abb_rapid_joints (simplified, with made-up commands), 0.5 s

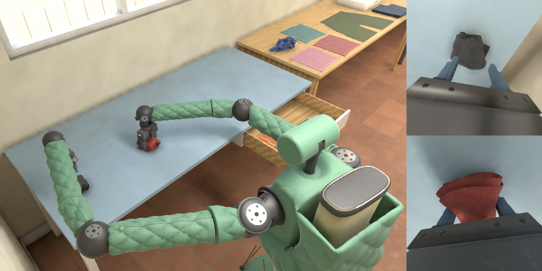R joints 92 -9 -91 56 -88 90 42, 846 329 814, 0 0 -100, 41 -91 0, 76. L joints 118 74 -112 79 96 -95 23, 743 767 919, 1 0 -100, -34 94 0, 69. Torso joints 462. Base. Camera -439 757 2031, 64 -39 -66, -52 -85 -1
T_ROB_R: MoveAbsJ [92.0,-9.4,-90.6,56.2,-88.0,89.7,41.7], v10, fine, tool0;
T_ROB_R: g_MoveTo 75.9;
T_ROB_L: MoveAbsJ [117.9,74.5,-112.1,79.2,95.7,-95.3,23.4], v10, fine, tool0;
T_ROB_L: g_MoveTo 69.0;
Set_torso [461.5];
Set_base [0.0,0.0,0.0];

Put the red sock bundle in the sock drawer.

T_ROB_R: MoveAbsJ [91.9,-10.0,-90.8,56.1,-88.1,89.6,41.9], v20, fine, tool0;
T_ROB_R: g_MoveTo 62.5;
